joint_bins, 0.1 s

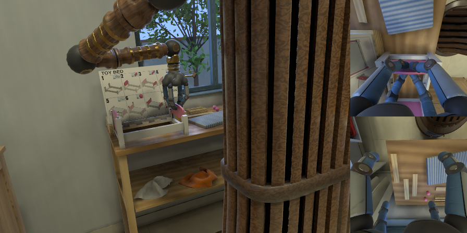R joints 80 75 -94 125 75 -95 2, 518 -398 942, 0 0 -100, 73 68 0, 195, tips 0 -110 179, 109 0 179, 0 109 179, -109 0 179. L joints 40 69 -98 122 67 -94 127, 519 70 881, 0 0 -100, -71 -70 0, 9, tips 0 14 177, 12 2 178, -1 -14 178, -14 -2 177. Torso joints 340. Base. Camera -561 496 1144, 90 -34 -26, -38 -92 -8

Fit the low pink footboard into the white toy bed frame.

128 128 128 128 128 128 128 255 128 128 128 128 128 128 128 128 128 128 128 128 128 129 127 128 128 130 128 0 128 128 128 128 128 128 128 128 128 128 128 128 128 128 128 128
